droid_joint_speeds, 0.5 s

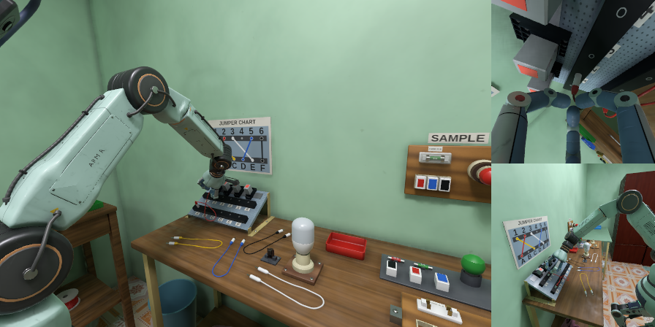R joints -1 26 94 67 42 132, 596 167 126, 38 63 -68, -92 14 -38, 8, tips 0 -13 132, 11 6 132, -10 6 132. Torso joints 172. Base. Camera -100 -491 418, 82 55 -19, 55 -84 -5

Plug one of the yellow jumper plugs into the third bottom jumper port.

[0.01, -0.02, 0.01, -0.01, 0.01, 0.00, 0.87, 0.000, -0.003, 0.001, 0.003, 0.001, 0.001, -0.002, 0.001, 0.001, 0.000, 0.000, 0.000, 0.000]
